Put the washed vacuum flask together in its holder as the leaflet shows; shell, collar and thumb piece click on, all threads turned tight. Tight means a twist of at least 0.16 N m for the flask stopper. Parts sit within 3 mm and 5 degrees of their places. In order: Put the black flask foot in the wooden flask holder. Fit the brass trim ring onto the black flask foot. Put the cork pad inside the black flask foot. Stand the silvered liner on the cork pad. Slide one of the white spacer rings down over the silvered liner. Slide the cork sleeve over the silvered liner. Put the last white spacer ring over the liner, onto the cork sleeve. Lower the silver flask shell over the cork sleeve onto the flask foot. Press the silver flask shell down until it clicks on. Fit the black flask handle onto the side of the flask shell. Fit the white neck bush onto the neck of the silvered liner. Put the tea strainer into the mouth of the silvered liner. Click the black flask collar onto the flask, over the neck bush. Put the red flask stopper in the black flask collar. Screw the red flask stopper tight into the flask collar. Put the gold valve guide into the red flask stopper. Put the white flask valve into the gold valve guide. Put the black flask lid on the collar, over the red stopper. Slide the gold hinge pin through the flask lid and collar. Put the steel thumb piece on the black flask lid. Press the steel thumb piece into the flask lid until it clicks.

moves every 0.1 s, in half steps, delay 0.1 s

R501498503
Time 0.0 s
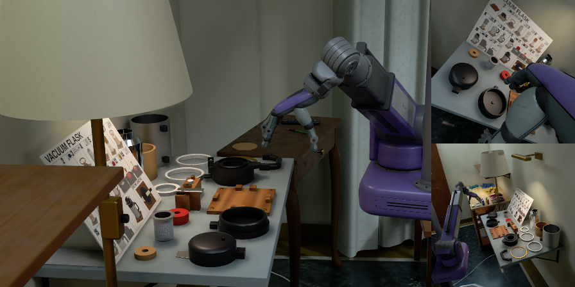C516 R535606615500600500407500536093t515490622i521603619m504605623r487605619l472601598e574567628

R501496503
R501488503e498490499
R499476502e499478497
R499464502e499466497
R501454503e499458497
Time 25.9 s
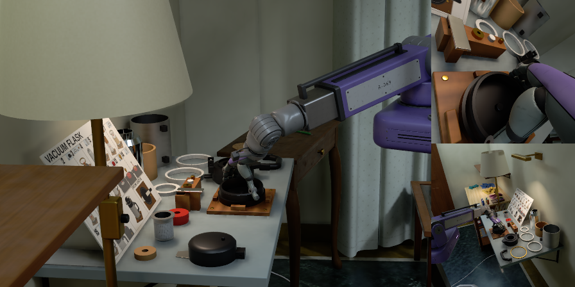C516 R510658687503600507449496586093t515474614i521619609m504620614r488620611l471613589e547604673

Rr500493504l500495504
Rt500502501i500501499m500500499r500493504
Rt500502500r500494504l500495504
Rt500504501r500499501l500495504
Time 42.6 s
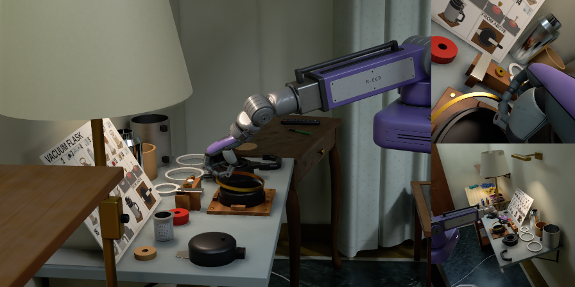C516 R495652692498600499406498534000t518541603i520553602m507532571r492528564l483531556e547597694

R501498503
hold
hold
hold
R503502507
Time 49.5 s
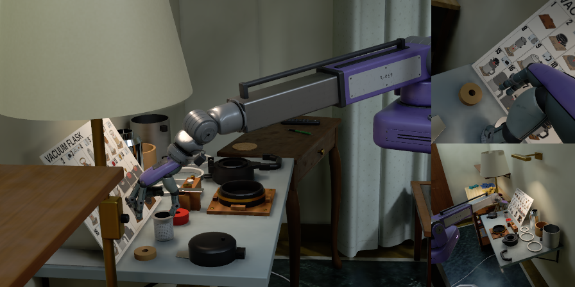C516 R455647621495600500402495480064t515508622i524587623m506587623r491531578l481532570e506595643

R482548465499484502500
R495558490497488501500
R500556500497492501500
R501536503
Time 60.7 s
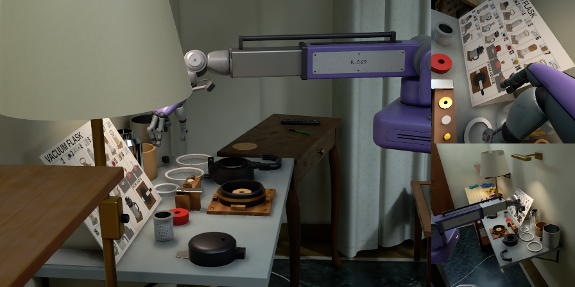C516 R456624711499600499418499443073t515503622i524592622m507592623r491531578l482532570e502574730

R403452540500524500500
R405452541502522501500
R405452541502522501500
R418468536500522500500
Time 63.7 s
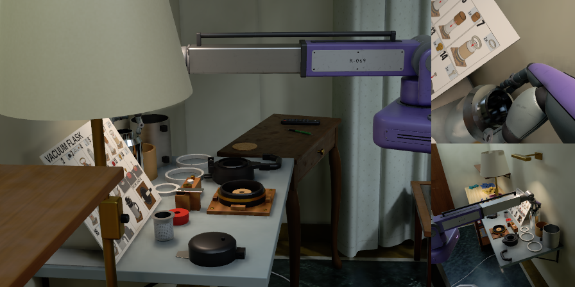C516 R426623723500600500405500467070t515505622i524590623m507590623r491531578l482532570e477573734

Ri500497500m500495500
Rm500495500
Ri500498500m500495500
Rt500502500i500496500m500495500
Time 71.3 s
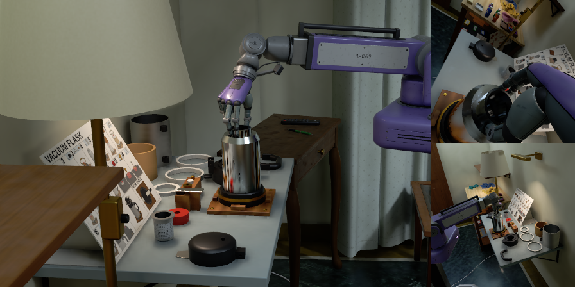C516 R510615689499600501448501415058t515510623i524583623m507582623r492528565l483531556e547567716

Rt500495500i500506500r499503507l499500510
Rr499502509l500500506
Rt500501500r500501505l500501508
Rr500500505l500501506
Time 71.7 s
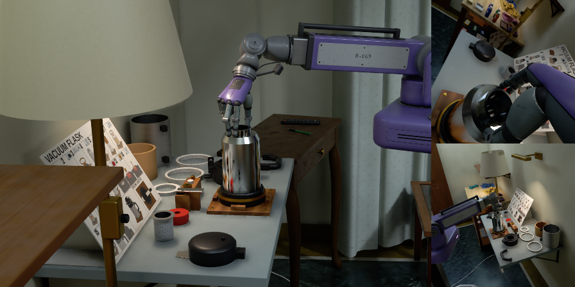C516 R510615689499600501448501415071t515504622i524590623m507590623r492530573l482531564e547567716

R502490501r500501503l500501506
R502472501r500501503l500501502
R491460504l500501502
R470464507
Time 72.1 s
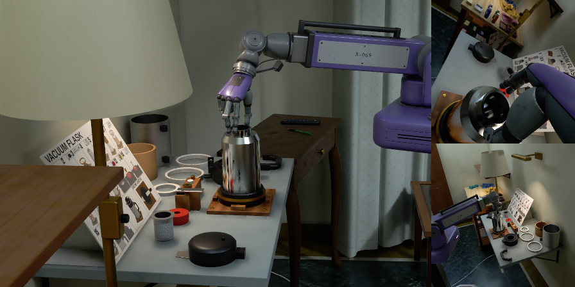C516 R510611689499600501448501415070t515505622i524590623m507590623r492531578l482532569e547565716

R445476512
R424488515
R423496517l500500501
R438500515501500503500
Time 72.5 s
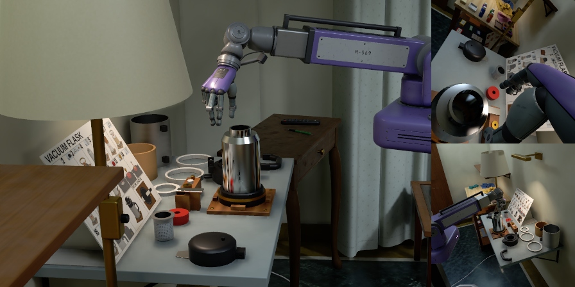C516 R495607691500600501448501414070t515505622i524590623m507590623r492531578l482532570e532560718

R463498510
hold
hold
hold
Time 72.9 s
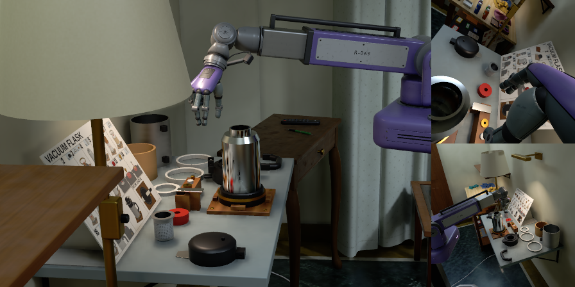C516 R490607692499600502448501414070t515505622i524590623m507590623r492531578l482532570e527560719

R502498501
B499499498
B494494488
B484484472
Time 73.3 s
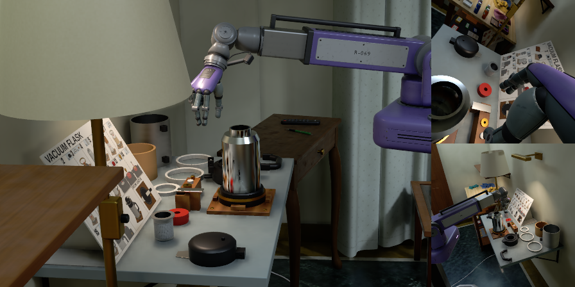C516 R490607693499600502448501415070t515505622i524590623m507590623r492531578l482532570e527560719

B474474457
B469470449
B472472451
B480480463
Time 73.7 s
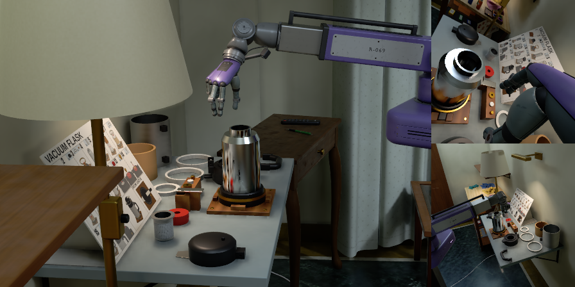C516 R504607718498600502438500422070t515505622i524590623m507590623r492531578l482532570e542560736

B490490482
hold
hold
hold
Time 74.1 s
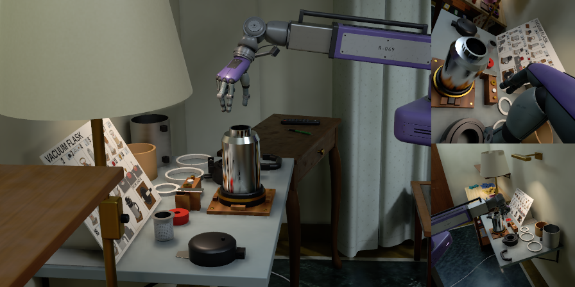C516 R508607726499600502434501425070t515505622i524590623m507590623r492531578l482532570e550560745

hold
hold
Rt500495500i499507498m500503499r499501501
Rt500481499i499521492m499514496r498509515l499502506
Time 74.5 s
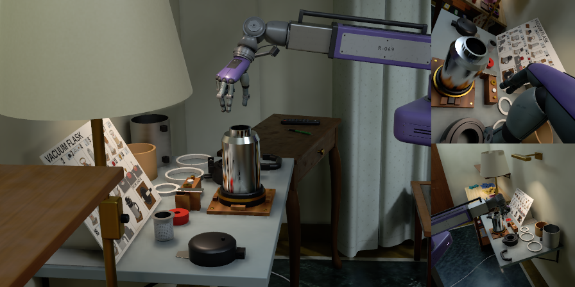C516 R509607726499600502434501425071t515504622i524591623m507591623r492531578l482532571e550560745

Rt498468493i498532485m498524492r494539535l494521526
Rt498466486i498534478m498532486r494580530l487557530
Rt499476485i498522482m498528484r495589507l488581507
Rt499488488i499510489r500560492l489570486
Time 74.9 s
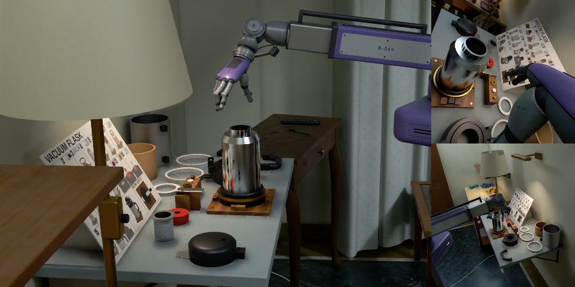C516 R509607726499600502434501425093t513471614i522625606m505618613r485584616l473566602e550560745

Rt502495494m499509493r503525489l496538480
Rr503511492l500515485
R501500503t502501500i500497502m500499502r501502499l505498502
R495512516503498507500t500505503i500494506m500494506r500498503l504496504
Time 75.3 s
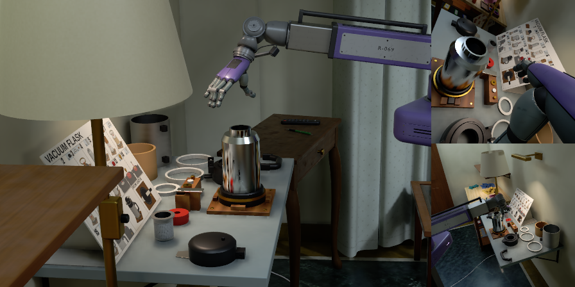C516 R509607726499600502434501425093t515463605i521630599m504632603r488629602l467621581e550560745

R486526534508496514500t500509505i500491508m500491508r500493507l502496505
R477542554514492523500t500507507i500491508m500494505r500497503l501497503
R470556566517490530500t500505504i500495504m500494504r500495504
R468562572519490533500t500504505i500497503m500496503l501499501
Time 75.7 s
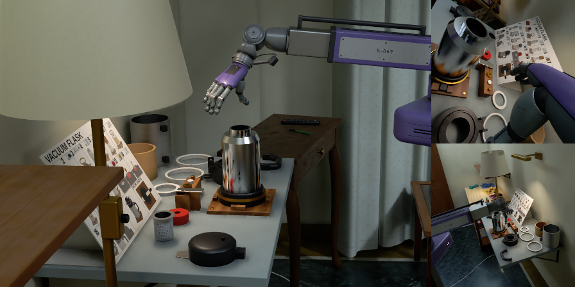C516 R503615736485598509438498422093t515472612i521620608m504623611r487624607l471615587e550568751

R467564574519490533500t500504503i500498501m500497502
R466562576520490532500t500499500i500499501m500499501
R466562576520490532500t500501500
R466564576521490535500t500504502i500497502m500499501
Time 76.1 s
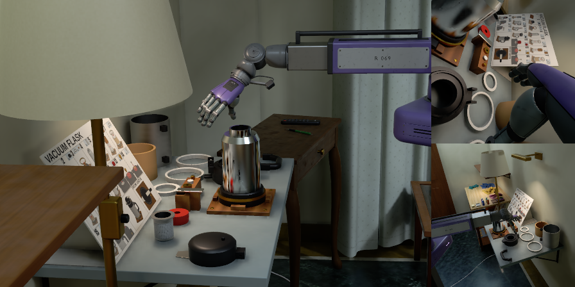C516 R496627749465592519444495417093t515474614i521619609m504620613r487621610l471615587e551578758

R466564576521490535500t500499500i500499500m500500501
R466566576521490535500t500501501i500499500
R466564576519490533500t500497499i500502499m500500499
R466566576519490533500t500499499m500500499
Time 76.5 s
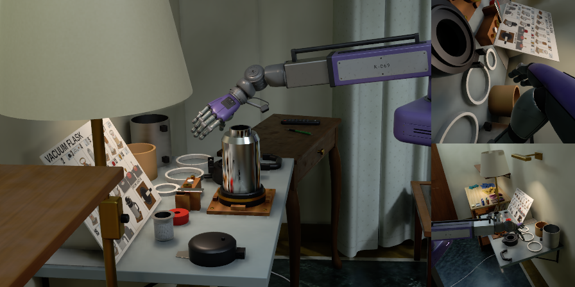C516 R488640765443578527451495413093t515475615i521617610m504620614r487621610l471615587e551594768

R467566574520492532500i500501500
R473566561519492529500
R481566545516492527500
R492556523511494519500
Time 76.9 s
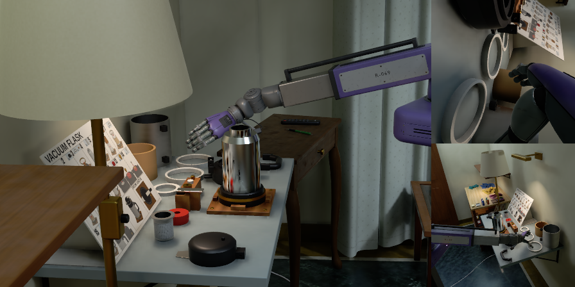C516 R480655780425557532459497409093t515476615i521619610m504620613r487621610l471615587e550617781

R499544509
R502524501502498504500
R503508499
hold
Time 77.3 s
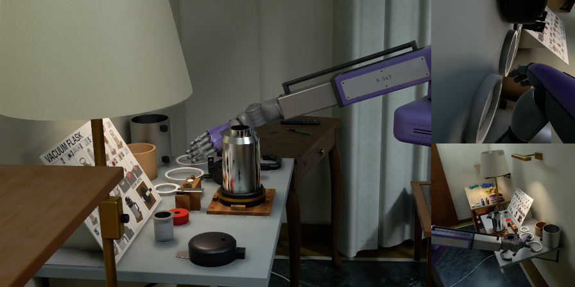C516 R479661781422553532460497408093t515476615i521619610m504620613r487621610l471615587e550624782

hold
hold
R501508498
R499518497501502498500
R499522497
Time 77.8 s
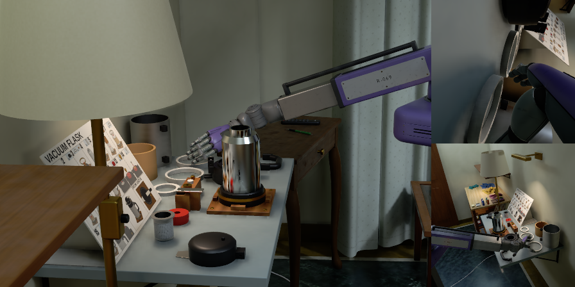C516 R479663781422553533460498408093t515476615i521619610m504620613r487621610l471615587e550625781

R501518498
R502510501
hold
hold
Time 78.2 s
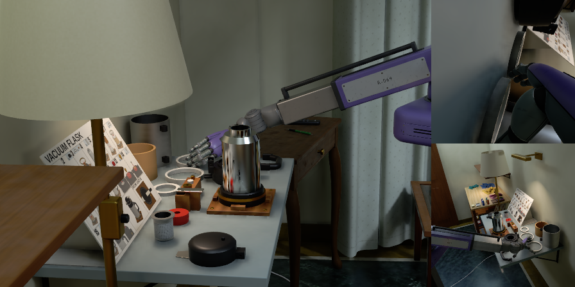C516 R479666780422554533460498408093t515476615i521619610m504620613r487621610l471615587e549628781

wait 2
Rt500502501i500497502m500499501r500499501l500499501
Rt500506502i500494504m500496503r500495503l501496504
Rr500495504
Ri500495504m500495504r500495503l500496504
Rt500503501i500495503m500496503r500496503l500496504
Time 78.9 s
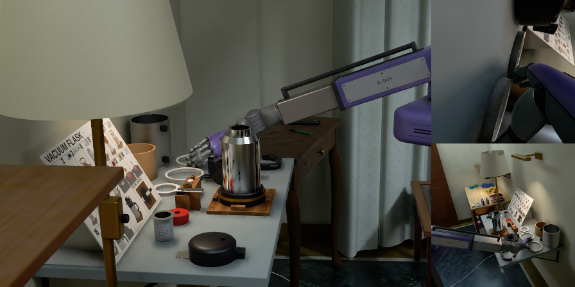C516 R479666780422554533460498408093t515481617i521613614m504616616r488616613l472611591e549628781

Rt500502501i500494503m500495503r500495503l500496504
Ri500493503m500495503l500495503
Rt500502501i500495503m500495503r500495503l500496503
Rt500498500i500501500m500496503r500496503l500494504
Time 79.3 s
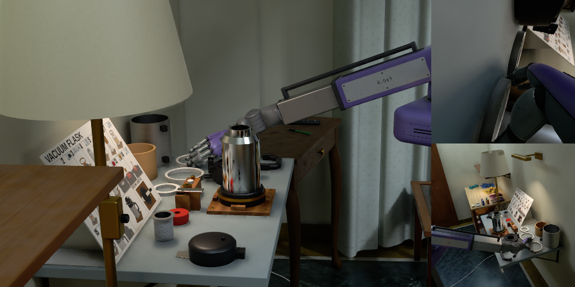C516 R479666780422554533460498408093t515482618i521608617m504611620r488611616l472606595e549628781

Rt500498499m500495503r500496503
Rt500502501i500497501m500499500r500494502l500495503
Rt499508502i500494502m500499499
Rt500513504i500492503m501498500r500496500
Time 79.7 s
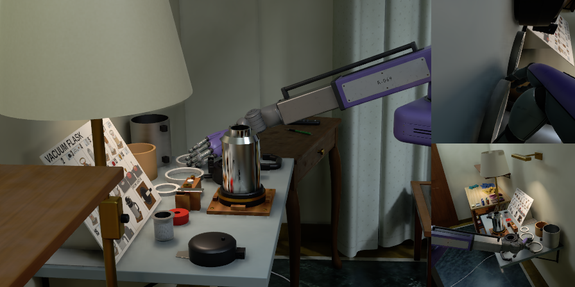C516 R479666780422554533460498408093t516481618i521607617m503608622r488605620l472600599e549628781

Rt500512503i500493503m501495501
Rt500509502i500491503m501494501
Rt500507501
Ri499488504m501497501
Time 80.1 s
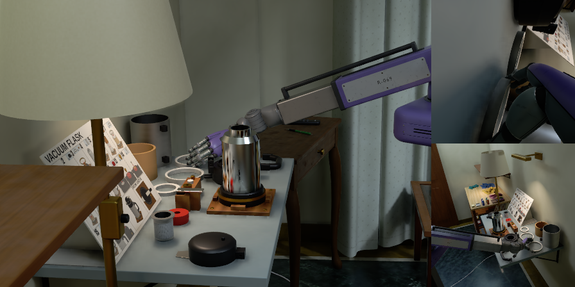C516 R479666780422553533460498409093t515487620i522609617m503606621r488602619l472599599e549628781

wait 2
Rt500505501m500506499r499506498l498504498
Rl497503499
Rm501506499r498506498l497501499
Ri499489503m502506498r499505498l498501499
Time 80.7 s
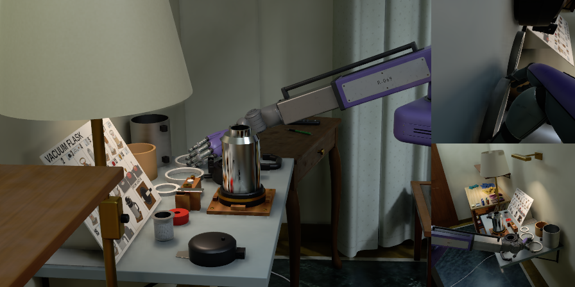C516 R479666780422554533460498408093t515486620i521608617m503612621r487608617l469602598e549628781

Rt501506501m503506498r499505498
Rm500506498r500505498l498504498
Rm499506498r500505498l498504498
Rm498506498r500505497l499504498
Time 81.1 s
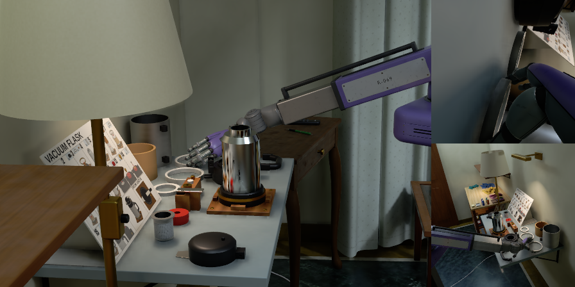C516 R479666780422554533460498408093t515486620i521608617m505618619r486613615l467604597e549628781

hold
hold
R503480499
R503460499501502503500
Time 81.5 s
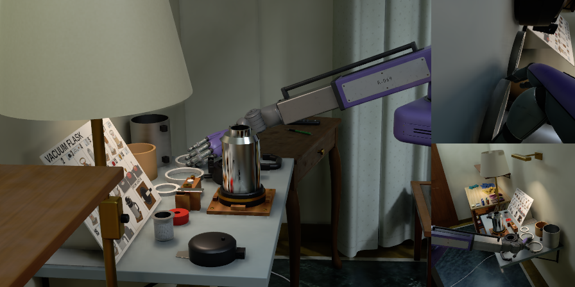C516 R479666780422554533460498408093t515484619i521606617m503623617r486617613l467607595e549628781

R501432498502512501500
R501412498500522500500
R500392496500530500500
R500386496499534502500
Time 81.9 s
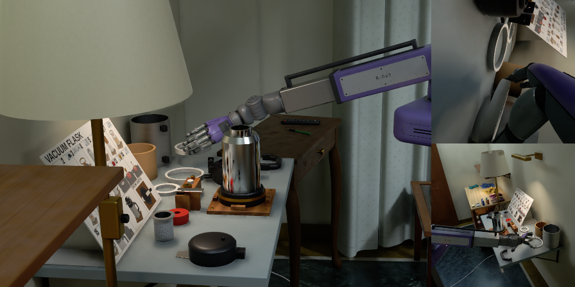C516 R479649780427554543448498415093t516484618i521606618m503623617r486617613l467607595e551613775

R500380496499534502500
R500380493500534500500
R504386483500536500500
R507394467502538501500
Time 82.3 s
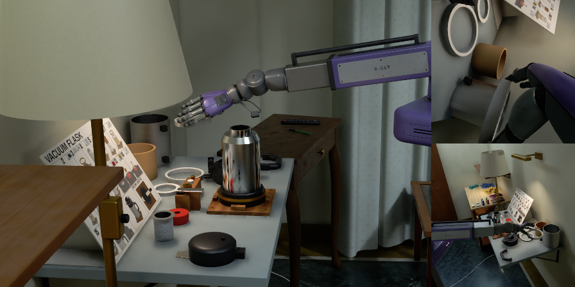C516 R479628780438554557431498428093t516484618i521606618m503623617r486617613l467607595e552597767

R514416448502538501500
R518436431502536501500
R524456414499536502500
R531472399499536502500
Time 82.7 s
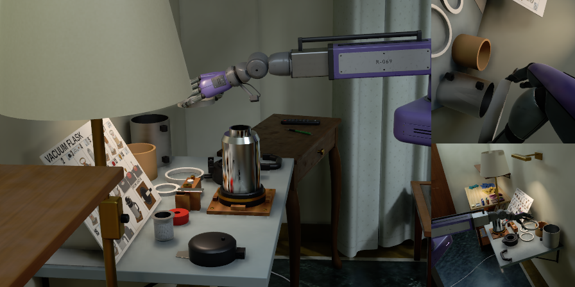C516 R482612769455554571415499447093t516484618i521606618m503623617r486617613l467607595e552583749

R535480389502536501500
R533484388502534501500
R532484390500534500500
R533486388501536498500
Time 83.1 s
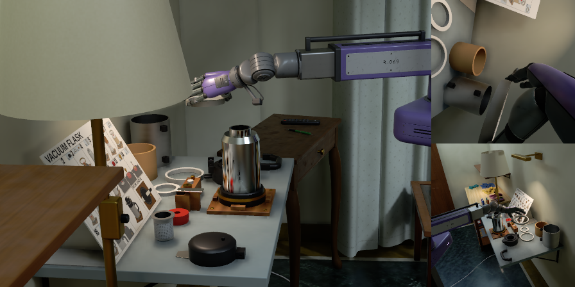C516 R489608747473553580405497469093t516484618i521606618m503623617r486617613l467607595e554579723

R534488387501536498500
R533488386501536498500
R532488390499534497500
R532488390499534497500
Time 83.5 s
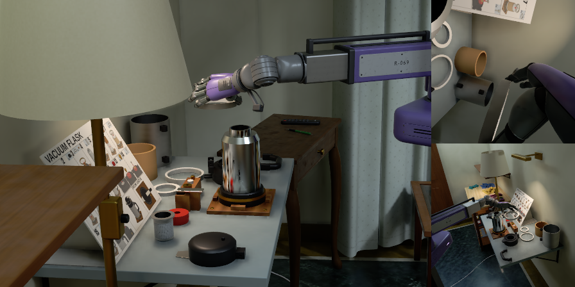C516 R496605724493553584400497494093t516484618i521606618m503623617r486617613l467607595e552576697

R533488388499536497500
R533488388499536497500
R533490388499536497500
R534490391499536497500
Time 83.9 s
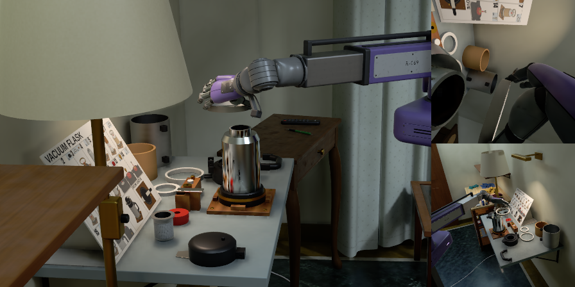C516 R504602698516554583402497520093t516484618i521606618m503623617r486617613l467607595e546573665

R528504408499532497500
R518524438499528497500
R510538466500520496500
R504540486499512497500
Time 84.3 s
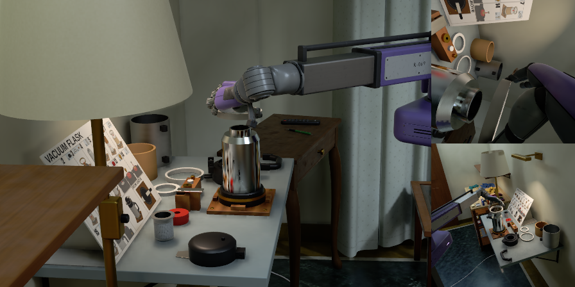C516 R508605684531553578408497539093t516484618i521606618m503623617r486617613l467607595e541576650

R503528499
hold
hold
hold
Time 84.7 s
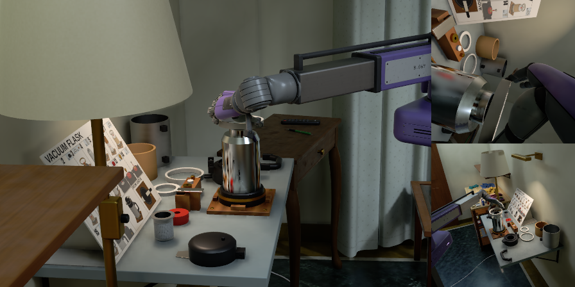C516 R508609684533554578409498541093t516484618i521606618m503623617r486617613l467607595e540579649

R498502499505500496500
R497504498510500495500
R497504498508500495500
R500500500504500498500
hold
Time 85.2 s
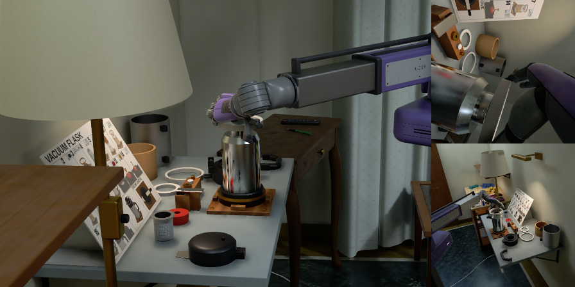C516 R508610683535549580409498541093t516484618i521606618m503623617r486617613l467607595e538581647

hold
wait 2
R501498503502498501500
R501506503
R502518501
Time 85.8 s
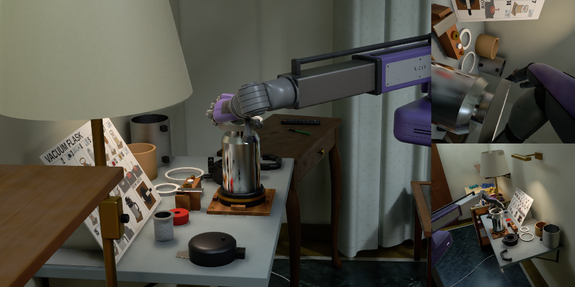C516 R508610683534548581408498540093t516484618i521606618m503623617r486617613l467607595e538582647

R502534501
R502544501
R501550503
R501554503
